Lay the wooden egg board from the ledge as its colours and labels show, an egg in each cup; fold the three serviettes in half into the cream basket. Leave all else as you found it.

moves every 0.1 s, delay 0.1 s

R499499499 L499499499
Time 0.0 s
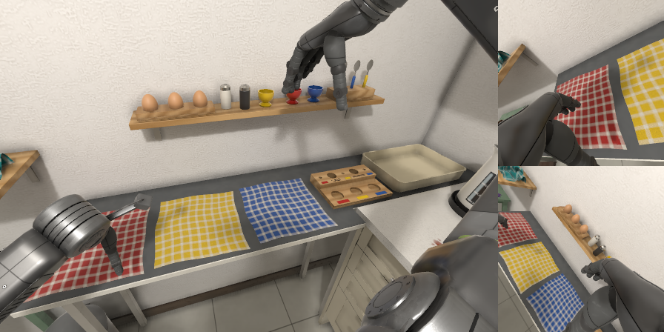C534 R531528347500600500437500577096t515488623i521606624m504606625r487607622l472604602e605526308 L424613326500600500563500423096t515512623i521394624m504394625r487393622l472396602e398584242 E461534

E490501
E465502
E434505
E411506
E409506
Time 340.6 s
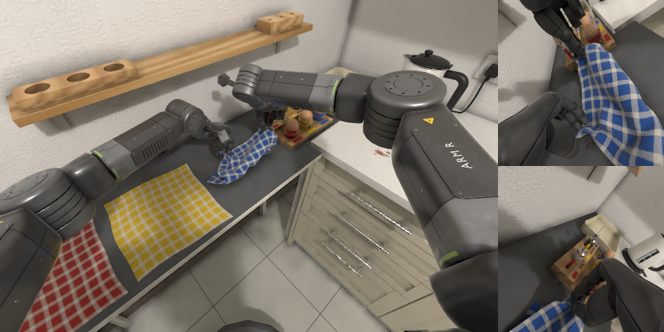C547 R517607395504600504559494580000t516531623i523545624m507545624r490543556l478542551e562547324 L482624380499600501445500417014t515471626i523438625m507446626r490460566l479461560e425572296 E489546

L501503502t500490499m500506500
Lt500489499
L501503501t500488499
Lt500487498
Lt500485498
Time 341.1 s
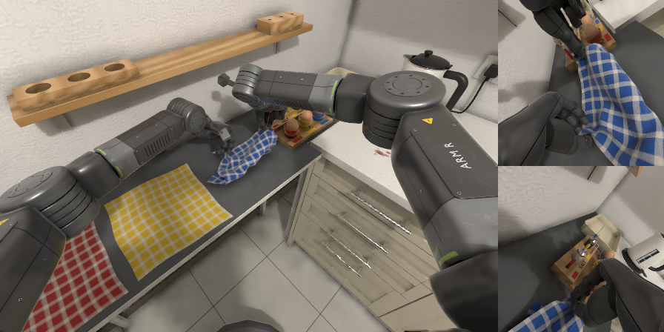C547 R517607396504600504559494580000t516531623i523545624m507545624r490543556l478542551e562547324 L482624381499600500445500417008t515468627i523438625m507453626r490460566l479461560e426572296 E489546

Lt500486498
Lt501484495i500504499m499504497r500500499l500500499
Lt501475492i499509498m498508495r500500497l500500497
Lt502469489i499512497m498511493
Lr500500497l501500497
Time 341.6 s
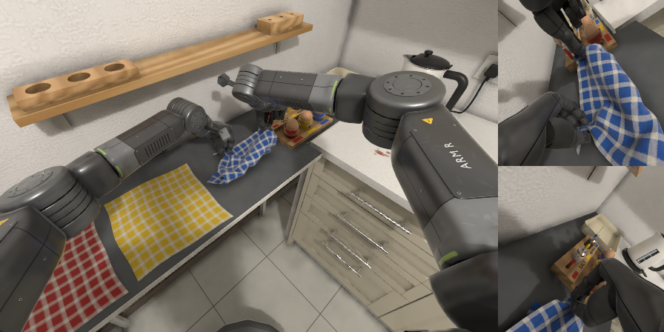C547 R517607396504600504559494581000t516531623i523545624m507545624r490543556l478542551e562547324 L482624381499600500445500417000t515462626i523444624m506451626r490460564l478461558e426572296 E489546

Li499505498r500500497
Lr500500497l501499498
Lr500500497l500499498
Lr500500497l500500498
L501501498l500500498
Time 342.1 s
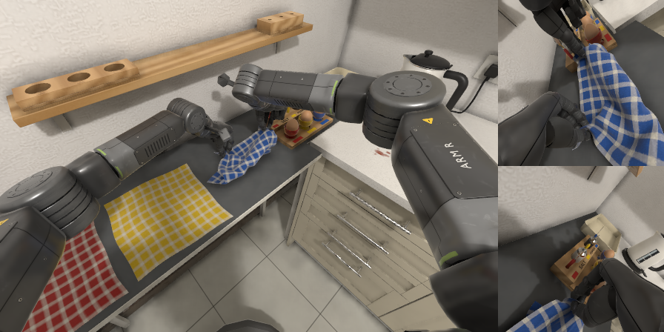C547 R517607396504600504559494580000t516531623i523545624m507545624r490543556l478542551e562547324 L482624381499600500445500417000t515461626i523446624m505450626r490460560l479460554e426572296 E489546

R501499498 L501497497r500499498l500499498
R501498497 L502493495r500499498l500499498
R501497496 L502487493m499513493
R500496495502497501500 L502483489501498500500r500499499l500499499
R500496494504494501500 L501482486501496499500
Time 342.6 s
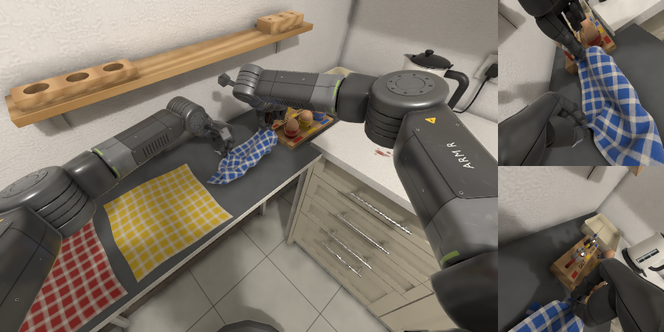C547 R518607394503600504559494581000t516531623i523545624m507545624r490543556l478542551e564546323 L483621379499600500445500417000t518458626i523444624m508450627r490459557l478459552e423571295 E489546

R500496494506490501500 L502483484502495499500i499507498r499499499
R501496495508488501500 L501484483502493498500r499499499
R501496495509486502500 L502485482503492498500t499475490r499499499
R501496495509485502500 L503485482503492498500
R502496494508485501500t502518495 L504485483503492498500r500499500e489495496
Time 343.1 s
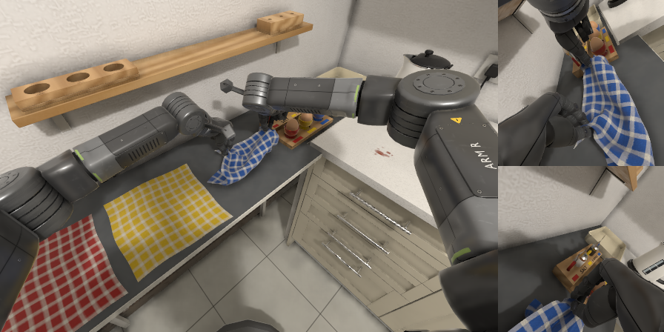C547 R518605393499599517543485589000t515531623i523545624m507545624r490543556l478542551e576546321 L484613371502600505455505411000t519458626i523444625m509449627r490458556l478458551e415570292 E489546

R502495494507486501500 L504483484503493498500
R502493494506488500500t502518494 L505482486503494498500
R502491495504490500500 L506480488503495498500
R503488494503491499500 L506478490504496498500
R504485493502491499500e514490494 L505477490504496498500
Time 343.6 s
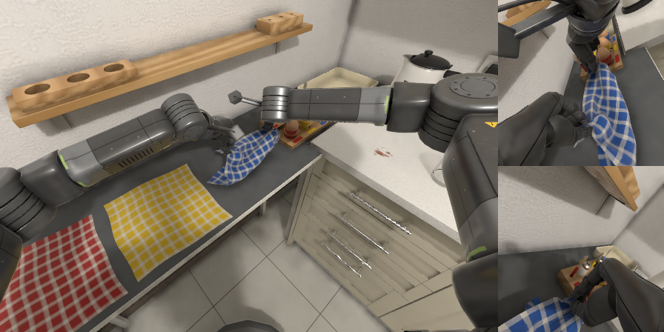C547 R519602391494596526523476594000t515532624i523545624m507545624r490543556l478542551e586545318 L487604365504599511465512407000t519458626i523444625m509450627r490457556l478458551e411568291 E489546

R505481492501491499500 L506477489504497498500
R506477492501491499500 L506476489504497498500
R506474491501492499500 L506474489505497498500
R506474491501492499500 L506474490505497498500
R506473492501493499500 L505474491505497497500e499490501
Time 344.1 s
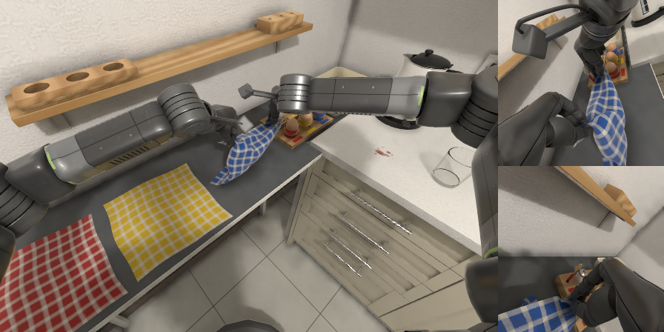C547 R521592387491596528508473596000t515532624i523545624m507545624r490543556l478542551e594539313 L490592360507598519471520406000t519458626i523444625m509450627r490457556l478458551e410564292 E489546

R505472492501493499500 L505474491505497497500
R504472493502493499500t502518494 L504474491506497498500
R504472493502494499500e512488490 L504474491506497498500
R503473494502495499500 L504474492506497498500
R502473495502495499500 L504474493506497498500
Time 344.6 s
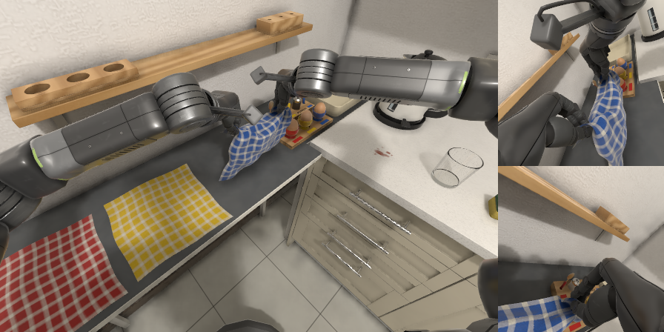C547 R524579385490595529496470595000t515532624i523545624m507545624r490543556l478542551e600533309 L493580357510595529477530407000t519458626i523444625m508450627r490457556l478458551e410560293 E489546

R502475497503495500500 L504475494506497498500
R503475498505495500500 L505475495506496498500
R504476498506495500500 L505475495507496499500
R504475498506496500500 L506475496507496499500e506487504
R504475499507496500500 L506475497507496499500
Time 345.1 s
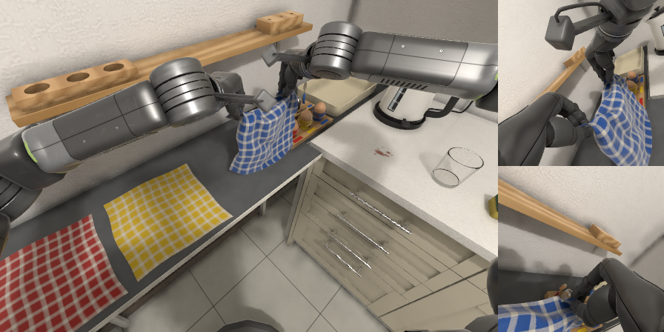C547 R526566384487593535488463592000t515532624i523545624m507545624r490543556l478542551e605531305 L496567355510591540484541410000t519458626i523444625m508450627r490457556l478458551e413556294 E489546

R504475500508496500500e508495492 L507475497508496499500
R506475501509496500500 L507475498508496500500
R506474501510496500500 L508475499508495500500
R507475501510497501500 L508475500508495500500
R506474501511497501500 L509475500509495500500
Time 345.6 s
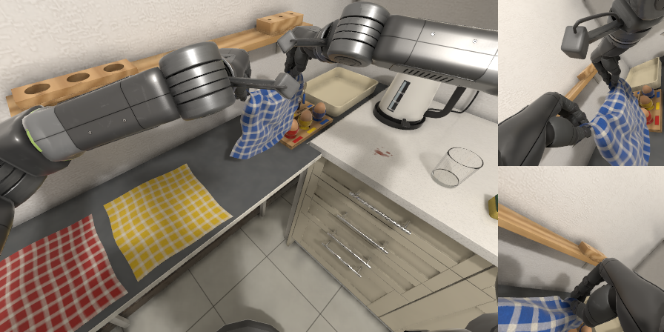C547 R529555385485587546482452586000t515532624i523545624m507545624r490543556l478542551e609530302 L499556356508586551491552415000t519458626i523444625m508450627r490457556l478458551e418551296 E489546

R506476502510497501500 L507476500509495500500
R505479502510497501500 L506479500508496500500
R505482502509498501500 L505482501507497500500
R503485501507499500500 L504485501506497500500
R502487501505499500500 L503488500504498500500e506490501
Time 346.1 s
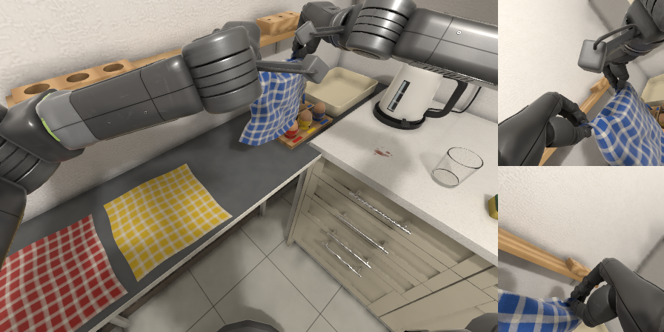C547 R532543387481577560479437574000t515532624i523545624m507545624r490543556l478542551e613532298 L503544357503577564497564423000t519458626i523444625m508450627r490457556l478458551e425545299 E489546

R502490500504500500500 L502491500503498500500e506493501
R501494499503500500500 L501495499502499500500e505497501
Re501497498 Le502499500
R499498499
hold
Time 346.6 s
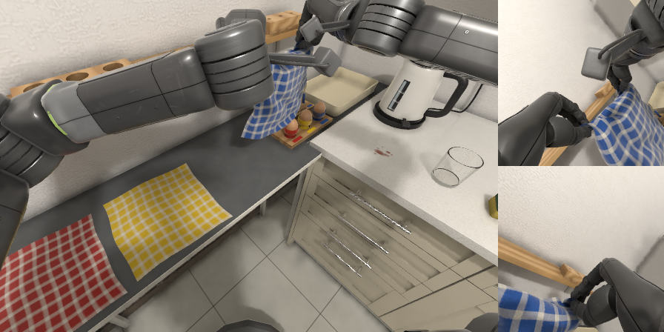C547 R533540388480574564479433571000t515532624i523545624m507545624r490543556l478542551e613532297 L504541358502574567499567426000t519457626i523444625m508451627r490457556l478458551e426543299 E489546

hold
hold
hold
R498499498 L498498498
hold
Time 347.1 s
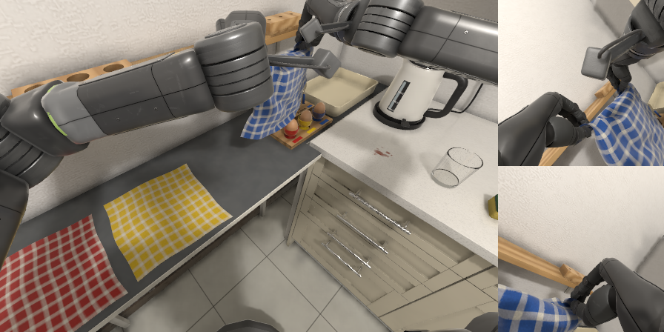C547 R533540388480574564479433571000t515532624i523545624m507545624r490543556l478542551e613531297 L504542358502574567499567426000t519457626i523444625m508451627r490457556l478458551e426543299 E489546

hold
hold
hold
hold
hold
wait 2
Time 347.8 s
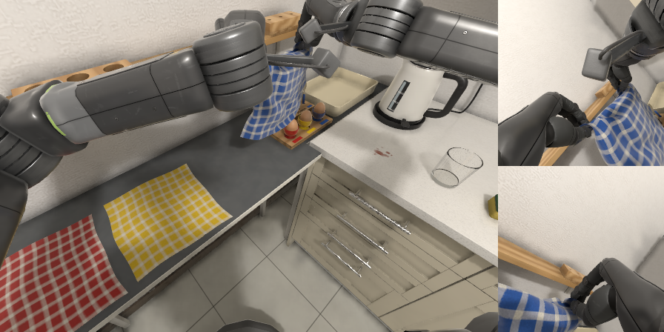C547 R532541388480574564479433571000t515532624i523545624m507545624r490543556l478542551e613531297 L504541357502574567499567426000t519457626i523444625m508451627r490457556l478458551e426543299 E489546

R499498499 L499499499
R501498502 L501499502
R504499505501500501500 L504499505
R507500510502499501500 L509498508501500500500
R510499513503499501500 L512498512
R513498517504499501500 L516498515502500500500
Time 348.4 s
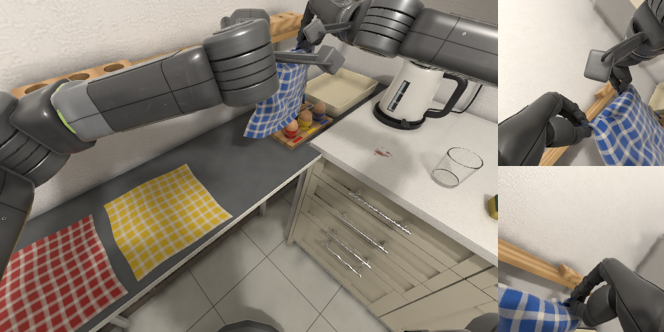C547 R535541392479573566479431569000t515531624i523545624m507545624r490543556l478542551e614533297 L507541361502574567499567426000t519457626i523444625m508451627r490457556l478458551e430543300 E489546

R515499519504499501500 L517498518502500499500
R515499519504500501500 L517498517
R513498517504500501500 L515497515e516490501
R510498514504499501500 L512497512501500500500e514485501
R508499511 L509497510502500499500e512488500
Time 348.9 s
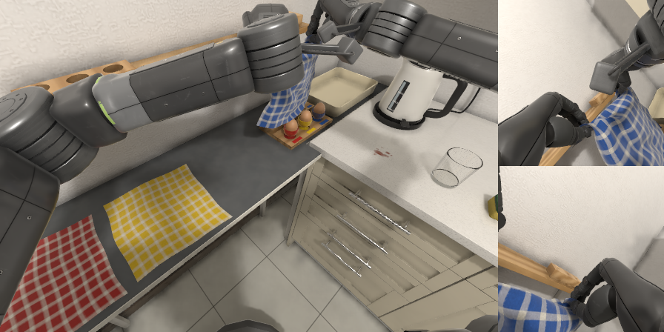C547 R542540402477568570480426565000t515531624i523545624m507545624r490543556l478542551e614536297 L515541370502573568499569427000t519457626i523444625m508451627r490457556l478458551e438540301 E489546

R506500507502500500500 L507500507e510492500
R503497505 L505497505e506491499
R501499502501500500500
hold
hold
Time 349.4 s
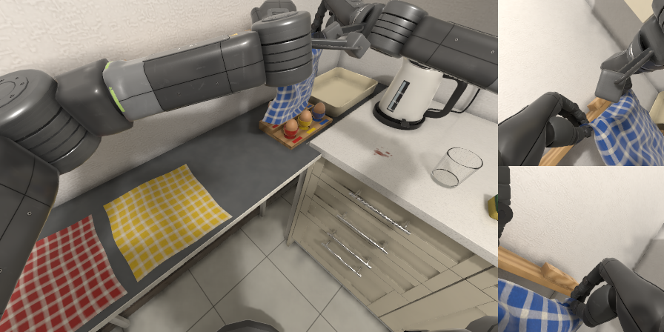C547 R544541405477566571480425563000t515531624i523545624m507545624r490543556l478542551e614536298 L518541373502572569499569428000t519457626i523444625m508451627r490457556l478458551e440537300 E489546

hold
hold
L499499499
hold
hold
hold
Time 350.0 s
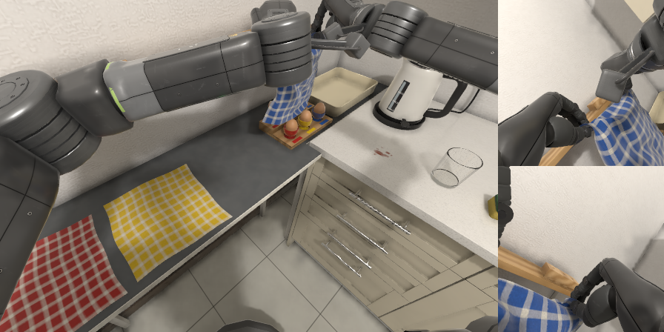C547 R544541405477566571480425563000t515531624i523545624m507545624r490543556l478542551e614537298 L518541373502572569499569428000t519457626i523444625m508451627r490457556l478458551e440537300 E489546

hold
hold
R500499499502500502500 L499499498501500500500e503496500
R500499498504501504500 L500499498502499500500e502494499
R501499498507501507500 L500499498503499499500e502493499
R501499498508501508500 L500498498504499498500e502493499
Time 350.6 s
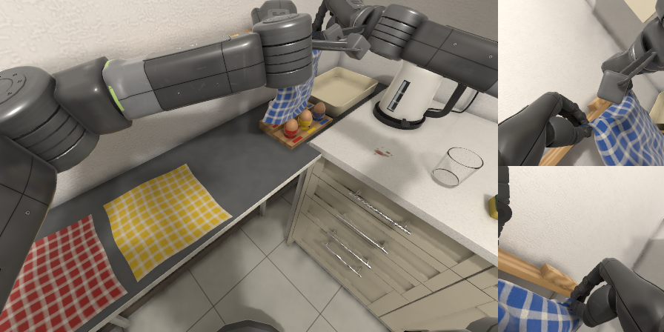C547 R545540405475564573482423561000t515531624i523545624m507545624r490543556l478542551e614538298 L518540373502571570500570429000t519457626i523444625m508451627r490457556l478458551e441536300 E489546

R502500498508501507500 L500498499
R500499498506500505500 L499499499502499499500e502495499
R500499498504500503500 L499499499e502495499
L499499498501500500500e501495499
Le501500500
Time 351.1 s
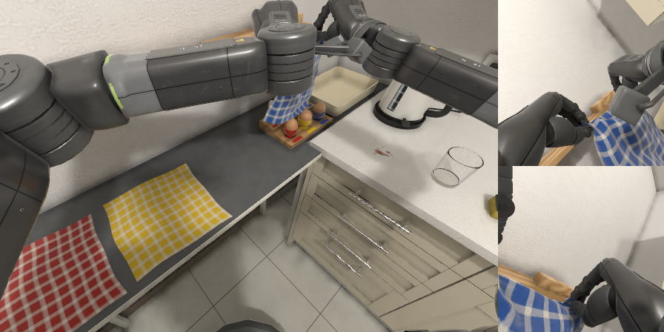C547 R545540405470552580491415552000t515531624i523545624m507545624r490543556l478542551e616547297 L519540373502568573502573432000t519457626i523444625m508451626r490457556l478458551e441532300 E489546

hold
R499498499
hold
hold
hold
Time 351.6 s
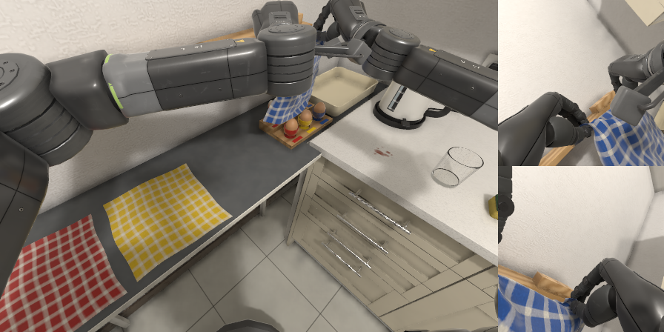C547 R545540405470552580491415552000t515531624i523545624m507545624r490543556l478542551e616547297 L519540373503568573502573432000t519457626i523444625m508451626r490457556l478458551e441533300 E489546

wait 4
B504496498
B512490496
B522483493
B530476490
B537469488
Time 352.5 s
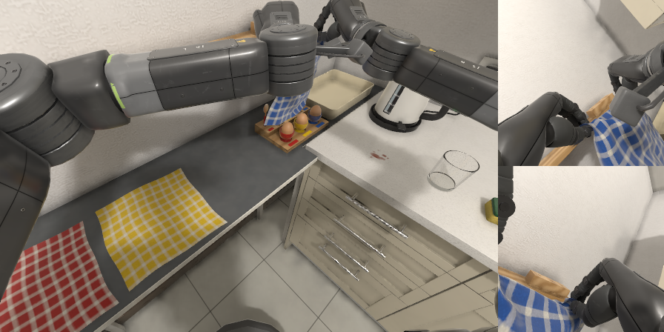C547 R546539405470552580491415552000t515531624i523545624m507545624r490543556l478542551e617547299 L519540374503568574502574432000t519457626i523444625m508451626r490457556l478458551e442533302 E489546

B542465486
B546461484
B549458483
B551457483
L498498498 B552457482
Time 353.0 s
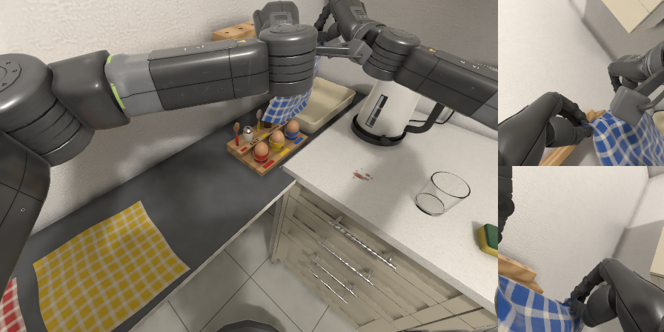C547 R546540405470552580491415552000t515531624i523545624m507545624r490543556l478542551e616547298 L519540373503568573502573432000t519457626i523444625m508451626r490457556l478458551e441533300 E489546

B550458483
B547460484
B542465486
R498495494500500500500 B537470487
B529476490
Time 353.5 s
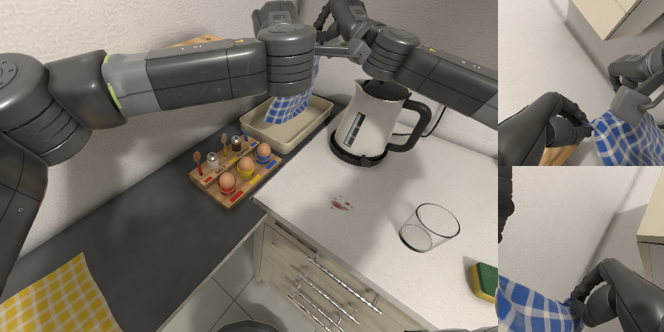C547 R545540404470553579491415553000t515531624i523545624m507545624r490543556l478542551e615546296 L518540372502568573502573432000t519457626i523444625m508451626r490457556l478458551e439533298 E489546

B521483493
B513489496
R498498497
hold
hold
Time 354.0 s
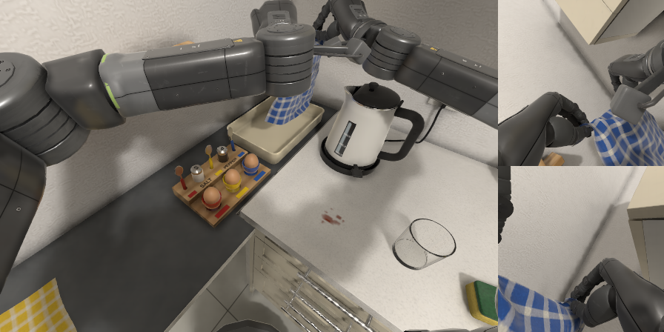C547 R545540404470553579491415553000t515531624i523545624m507545624r490543556l478542551e616546296 L518540372503568573502573432000t519457626i523444625m508451627r490457556l478458551e439532299 E489546

hold
hold
hold
hold
hold
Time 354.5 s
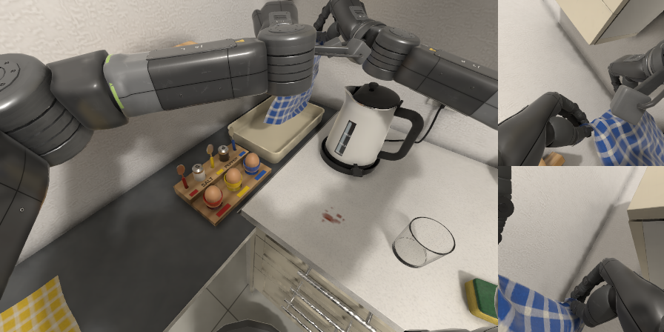C547 R545540405470553579491416553000t515531624i523545624m507545624r490543556l478542551e616547297 L519540373503568573502573432000t519457626i523444625m508451627r490457556l478458551e441533299 E489546

hold
hold
hold
hold
hold
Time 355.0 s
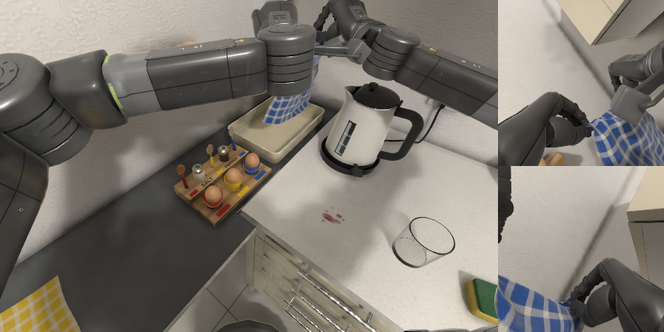C547 R545540405470553579491415553000t515531624i523545624m507545624r490543556l478542551e616547297 L519540373503568573502573432000t519457626i523444625m508451627r490457556l478458551e441533300 E489546

hold
hold
hold
hold
hold
hold
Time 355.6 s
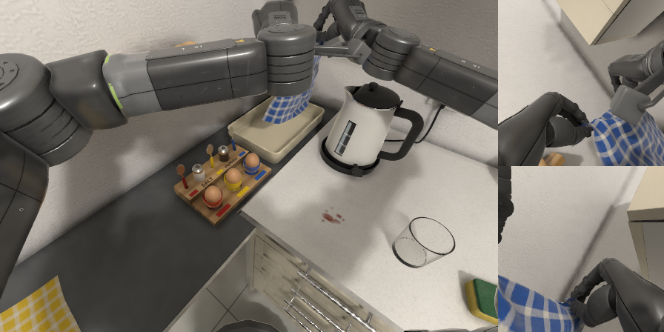C547 R545540405470553579491416553000t515531624i523545624m507545624r490543556l478542551e616547297 L519540373503568573502573432000t519457626i523444625m508451627r490457556l478458551e440533300 E489546

hold
hold
R501498502499501500500 L501499501
R503499505497502501500 L504499505500501501500
R506500509496503501500 L507500509500502501500
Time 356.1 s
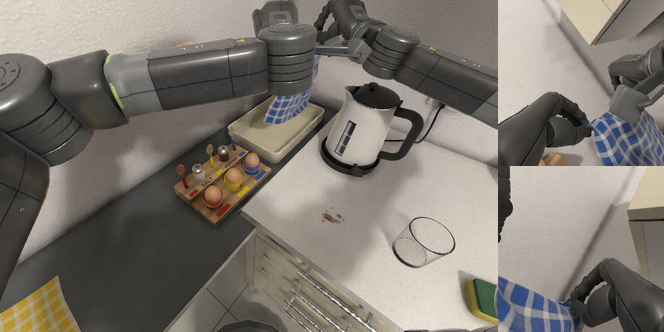C547 R546540406471554579492416554000t515531624i523545624m507545624r490543556l478542551e615546298 L520540374503568573501573432000t519457626i523444625m508451627r490457556l478458551e442533300 E489546

R508501512495503501500 L508502513500502501500
R509502516494503501500 L509504515500503500500
R510505517493503501500 L510506516499503499500
R509507515494503500500 L508507514499503499500
R507509512495503499500 L507509512499503498500
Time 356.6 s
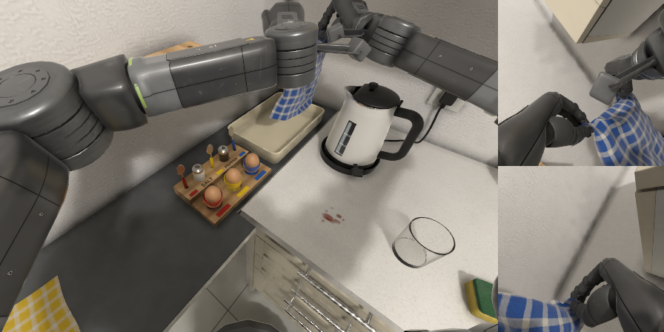C547 R551543414474562574496423563000t515531624i523545624m507545624r490543556l478542551e612543301 L525543382506569572498572431000t519457626i523444625m508451627r490457556l478458551e447536300 E489546

R506511510496502498500 L505512510498502497500
R504514509497501497500 L504514509497502496500
R503515507498500496500 L503515507496502495500e504508501
R502516505499499496500 L501516505496502495500
R501514503499499497500 L500514503496501495500
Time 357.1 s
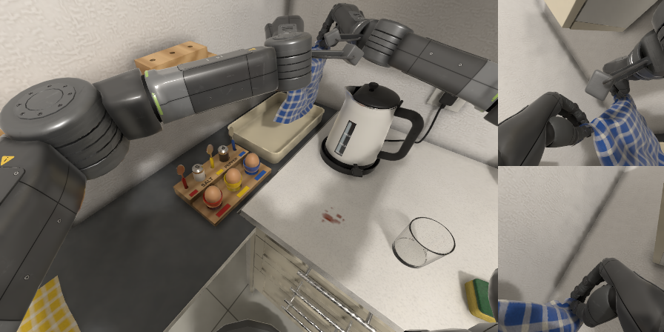C547 R554551419478567571493426567000t515531624i523545624m507545624r490543556l478542551e610543303 L527551387513573568500568427000t519457626i523444625m508451627r490457556l478458551e449540301 E489546

R500513501500499497500 L499513502496501495500
R500509500500499497500 L499509500497500496500
R499506499 L498506499498500497500
R499502499 L499503499
hold
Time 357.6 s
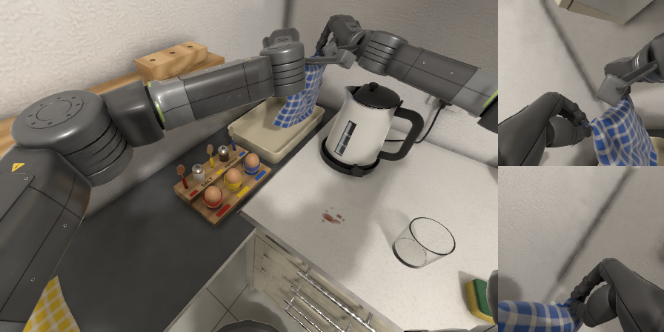C547 R554556420479568570490427567000t515531624i523545624m507545624r490543556l478542551e610545303 L528556388518575564504564423000t519457626i523444625m508451627r490457556l478458551e449544301 E489546

hold
hold
L499498498
hold
hold
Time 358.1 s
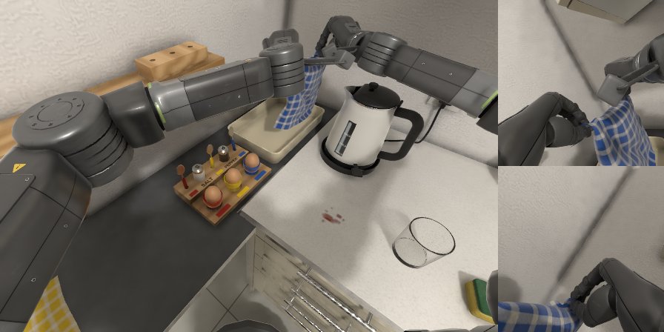C547 R554556420479568570490427567000t515531624i523545624m507545624r490543556l478542551e609545303 L528556388518575564504564424000t519457626i523444625m508451627r490457556l478458551e449544301 E489546

hold
R499498498
hold
hold
R499499499499501501500 L499500498
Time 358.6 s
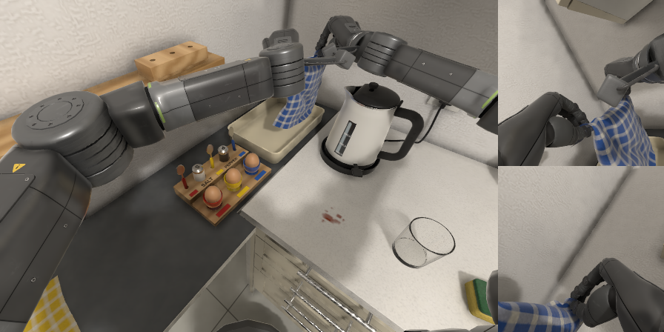C547 R554556420479568570490427567000t515531624i523545624m507545624r490543556l478542551e610545303 L528556388518575564504564424000t519457626i523444625m508451627r490457556l478458551e449544301 E489546

R499501499497502503500 L499501498500501501500
R498503499494504505500e497492502 L499503499e501502500
R498504499492505506500 L498504499e501500500
R498504500490507507500 L498507499501500501500e501503500
R498506500489508508500 L497508499501500502500
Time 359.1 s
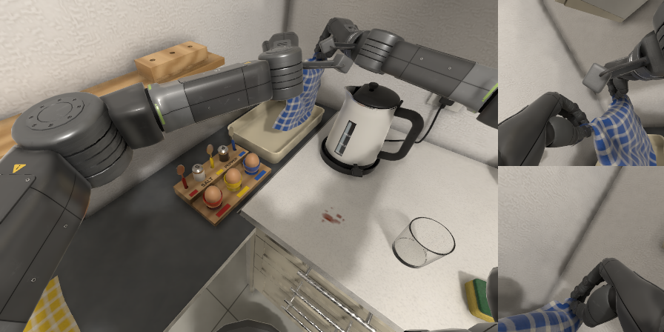C547 R554559420478573564501434575000t515531624i523545624m507545624r490543556l478542551e608541304 L527559388517575564502565424000t519457626i523444625m508451627r490457556l478458551e448544301 E489546

R497509501489508508500 L497510500500501503500
R497508502490507508500 L497508501
R497509502490507507500 L496510501500501502500
R496509501491506506500 L496510501500501503500
R496509502492505504500 L496510501501501503500
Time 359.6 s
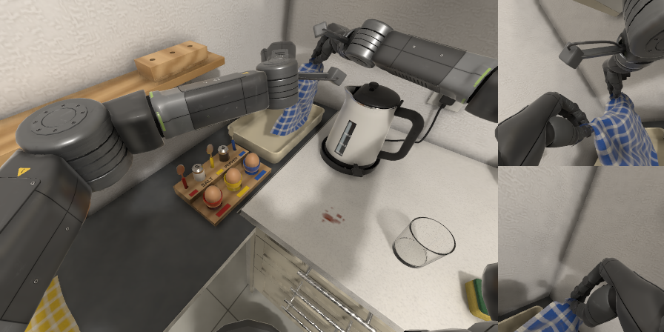C547 R553564421475581553519450585000t515532624i523545624m507545624r490543556l478542551e603540308 L526564389515576564498565424000t519457626i523444625m508451627r490457556l478458551e447547301 E489546

R495510502493504503500 L496510501501501503500
R496510502493504502500 L495511501500501503500
R495511502494503502500 L495511502500501503500
R494511503495502500500 L494512503500501503500
R492511505495502498500 L493512504499501503500
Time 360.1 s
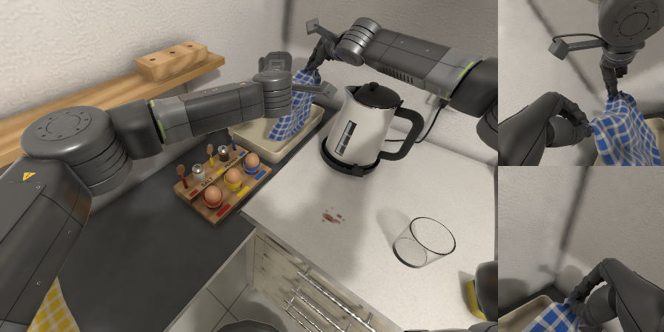C547 R551570422474585545526461588000t515532624i523545624m507545624r490543556l478542551e598540311 L524570391512576564493565424000t519457626i523444625m508451627r490457556l478458551e447550301 E489546

R490512506495503496500 L491512505498501504500e500500500
R489513506495504495500 L490513506498501504500e501500500
R489513506496505495500 L489513507498501504500
R488513507496505495500 L490514507497501504500
R488513507496504495500 L489513508497501504500
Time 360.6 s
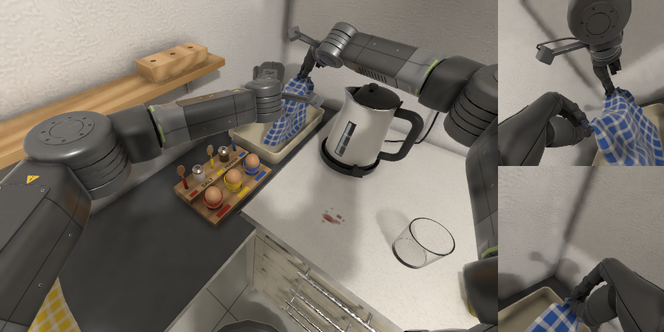C547 R546578426484591539529466590000t515532624i523545624m507545624r490543556l478542551e588541317 L519578395507579561487561422000t519457626i523444625m508451627r490457556l478458551e446551301 E489546

R488513508497503495500 L490513507497501505500
R489513507498503497500 L489513507497501505500
R489513507499503498500 L490513507497501505500e504511500
R490512506500502500500 L490512507498501505500
R490513506500501501500 L491512506498501505500
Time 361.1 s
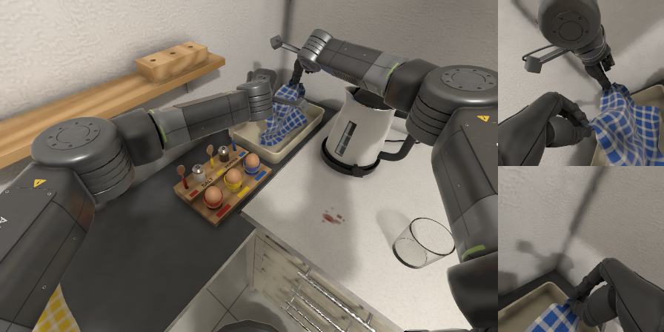C547 R541585430490593536532469589000t515532624i523545624m507545624r490543556l478542551e576544321 L515585399502583556481555419000t519457626i523444625m508451626r490457556l478458551e447554301 E489546

R490512506500501502500 L490511507497500505500
R490512506500501503500 L491512506497500505500
R490512506501501503500e481508504 L491512507497500506500
R490512506501500504500 L491512507497501506500
R491511505501499504500 L491510506496500505500
